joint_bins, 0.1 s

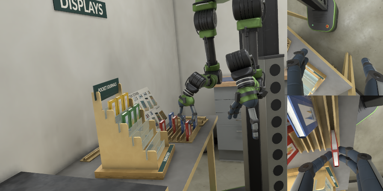R joints -49 -20 121 -36 -84 -93, 322 -20 107, 10 23 -97, -83 55 5, 11, tips 0 -14 146, 12 14 147, -12 14 147. L joints 49 -6 129 -16 -103 -145, 281 462 206, 0 -26 -97, 0 97 -26, 126, tips 0 75 145, 12 -74 147, -12 -74 147. Torso joints 662. Base. Camera 793 1304 504, -18 -97 -16, -97 20 -11

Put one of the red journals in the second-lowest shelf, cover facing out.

128 128 128 128 128 128 0 128 130 127 128 127 127 128 126 127 128 128 128 128 128 128 255 128 128 128 128 128 128 128 128 128 128 128 128 128
